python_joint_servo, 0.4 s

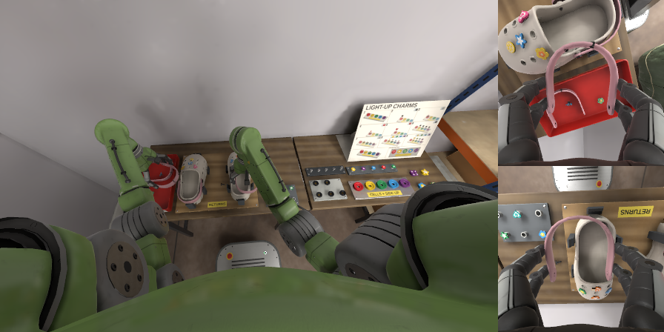R joints -28 -19 63 74 107 162 46, 411 -22 135, 0 -1 -100, 2 100 -1, 98, tips 19 -59 148, 18 55 147, -18 56 147, -18 -59 146. L joints 25 -13 82 36 63 -144 11, 462 350 135, -5 -14 -99, -92 39 -1, 99, tips 18 59 147, 18 -57 147, -18 -57 147, -18 58 147. Torso joints 756. Base. Head -5 60. Camera 99 -5 776, 50 -4 -87, -9 -100 0
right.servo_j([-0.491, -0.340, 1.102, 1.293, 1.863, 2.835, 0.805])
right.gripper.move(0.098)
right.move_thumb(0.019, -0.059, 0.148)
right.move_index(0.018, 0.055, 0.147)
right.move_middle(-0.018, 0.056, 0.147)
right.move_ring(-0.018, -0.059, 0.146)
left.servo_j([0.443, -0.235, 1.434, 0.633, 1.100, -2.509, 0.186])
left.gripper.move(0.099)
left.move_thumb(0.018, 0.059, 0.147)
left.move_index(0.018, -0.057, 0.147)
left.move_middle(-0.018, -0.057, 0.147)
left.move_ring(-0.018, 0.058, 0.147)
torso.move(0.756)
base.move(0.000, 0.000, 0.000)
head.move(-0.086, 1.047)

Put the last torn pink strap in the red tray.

right.servo_j([-0.563, -0.223, 0.919, 1.339, 1.924, 2.777, 0.922])
right.gripper.move(0.083)
right.move_thumb(0.019, -0.046, 0.149)
right.move_index(0.018, 0.034, 0.147)
right.move_middle(-0.018, 0.035, 0.148)
right.move_ring(-0.018, -0.035, 0.147)
left.servo_j([0.657, -0.201, 1.273, 0.662, 0.988, -2.330, 0.147])
left.gripper.move(0.084)
left.move_thumb(0.018, 0.047, 0.148)
left.move_index(0.018, -0.034, 0.148)
left.move_middle(-0.018, -0.036, 0.148)
left.move_ring(-0.018, 0.036, 0.148)
head.move(-0.083, 1.046)
